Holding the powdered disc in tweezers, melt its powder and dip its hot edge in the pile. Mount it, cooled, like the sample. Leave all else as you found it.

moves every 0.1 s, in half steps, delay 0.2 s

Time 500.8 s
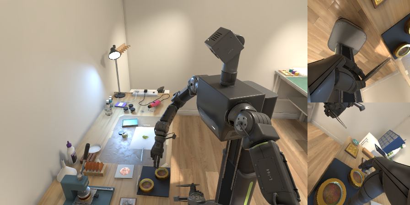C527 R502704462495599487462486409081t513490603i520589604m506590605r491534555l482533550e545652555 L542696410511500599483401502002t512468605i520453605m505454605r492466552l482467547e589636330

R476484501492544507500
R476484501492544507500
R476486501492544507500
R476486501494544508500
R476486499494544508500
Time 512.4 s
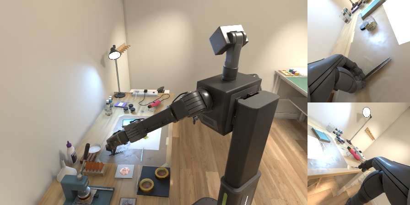C527 R565693559482593533454463581081t513490603i520589604m506590605r491534555l482533550e649675490 L425730510495600498544500410004t512469605i520452605m505453605r492466552l482467547e475640447

Lt500506500i500494500m500494500r500500501
Lt501511499i500491500m500491500r500500502l500500501
Lt501512499i500493500
Lt501507500r500500502l500500501
Lt500501500l500500501
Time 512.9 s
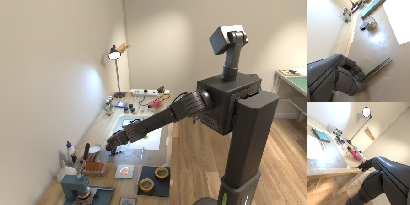C527 R565693559482593533454463581081t513490603i520589604m506590605r491534555l482533550e649675490 L425730510495600498544500410019t512477604i520445605m505445605r492466553l482467548e475640447

Ll500500501
Lt500498500r500500501l500500501
Ll500500501
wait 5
L503492500
L502484501
L500474500
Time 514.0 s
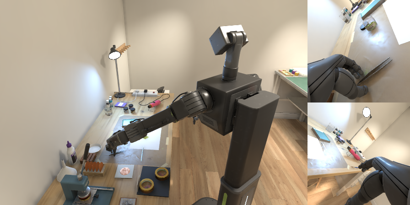C527 R565693559482593533454463581081t513490603i520589604m506590605r491534555l482533550e649675490 L425730510495600498544500410025t513480604i520442605m505442605r492466555l482467550e475640447

L503468500e479466491
L502458497
L505446497
L510430490
L515418484
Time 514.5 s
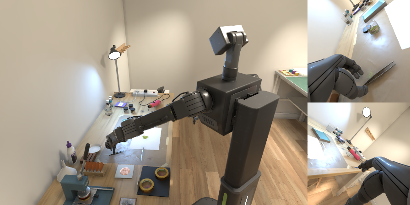C527 R565693559482593533454463581081t513490603i520589604m506590605r491534555l482533550e649675490 L425721510495600498544500410025t513480604i520442605m505442605r492466555l482467550e471632444

L520412475
L522412472
L523422475
L518438481
L513462490
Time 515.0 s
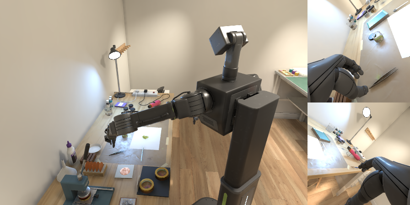C527 R565693559482593533454463581081t513490603i520589604m506590605r491534555l482533550e649675491 L428705506495600498544501410025t513480604i520442605m505442605r492466555l482467550e466618431

hold
hold
hold
hold
hold
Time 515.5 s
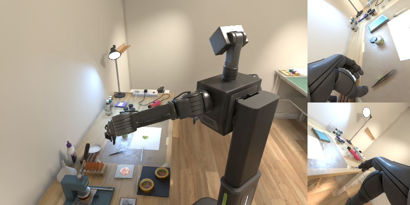C527 R565693559482593533454463581081t513490603i520589604m506590605r491534555l482533550e649675491 L429700504495600498544500410025t513480604i520442605m505442605r492466555l482467550e466616427

hold
hold
hold
hold
hold
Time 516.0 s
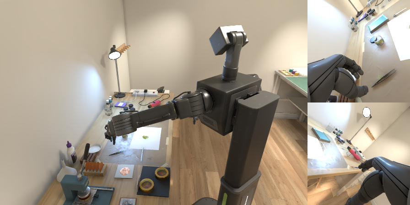C527 R565693559482593533454463581081t513490603i520589604m506590605r491534555l482533550e649675491 L429700504495600498544500410025t513480604i520442605m505442605r492466555l482467550e466616427

hold
hold
hold
hold
hold
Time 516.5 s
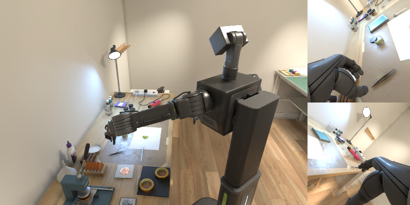C527 R565693559482593533454463581081t513490603i520589604m506590605r491534555l482533550e649675491 L429700504495600498544500410025t513480604i520442605m505442605r492466555l482467550e466616427

done
